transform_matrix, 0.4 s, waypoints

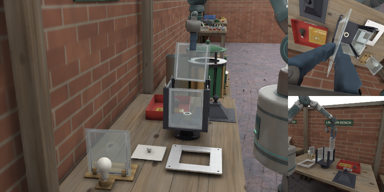R 512 -350 444, 5 1 -100, -14 99 0, 3. Base. Camera 169 1271 684, 34 -90 -29, -94 -35 -1
matrix: -0.989 -0.136 0.050 0.512 -0.136 0.991 0.009 -0.350 -0.051 0.002 -0.999 0.444; gripper: 0.003
base: 0.000 0.000 0.000

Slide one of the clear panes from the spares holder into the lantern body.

matrix: -0.991 -0.133 0.014 0.517 -0.133 0.991 0.003 -0.350 -0.014 0.001 -1.000 0.436; gripper: 0.000
